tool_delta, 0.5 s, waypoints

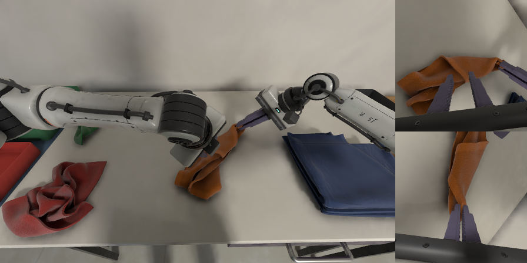R 163 404 425, -53 79 30, -65 -61 46, 5. L 32 372 295, 20 86 48, 63 -48 61, 36. Base. Head 0 46. Camera 1283, 0 72 70, 100 0 0

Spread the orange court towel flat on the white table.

R500500500500500500501 L517470485481502468503 B500500500
